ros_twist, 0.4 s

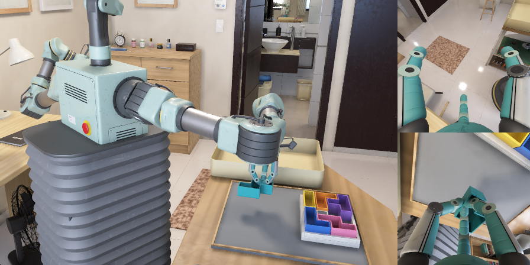R 328 -424 98, 0 0 -100, -86 -51 0, 0, tips 0 -9 146, 6 4 146, -6 4 146. L 312 540 272, 75 -34 -56, -15 -92 35, 142, tips 0 82 147, 71 -41 147, -71 -41 147. Base. Camera -563 -1094 655, 63 69 -34, 74 -67 2

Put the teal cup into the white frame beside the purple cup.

right_twist: {linear: {x: 0.066, y: -0.198, z: 0.005}, angular: {x: 0.01, y: 0.00, z: -1.14}}
right_gripper: {position: 0.005}
right_thumb: {thumb_x: 0.000, thumb_y: 0.000, thumb_z: 0.000}
right_index: {index_x: 0.000, index_y: 0.000, index_z: 0.000}
right_middle: {middle_x: 0.000, middle_y: 0.000, middle_z: 0.000}
left_twist: {linear: {x: 0.000, y: -0.001, z: 0.000}, angular: {x: 0.00, y: 0.00, z: 0.00}}
left_gripper: {position: 0.142}
left_thumb: {thumb_x: 0.000, thumb_y: 0.000, thumb_z: 0.000}
left_index: {index_x: 0.000, index_y: 0.000, index_z: 0.000}
left_middle: {middle_x: 0.000, middle_y: 0.000, middle_z: 0.000}
cmd_vel: {linear: {x: 0.000, y: 0.000}, angular: {z: 0.000}}
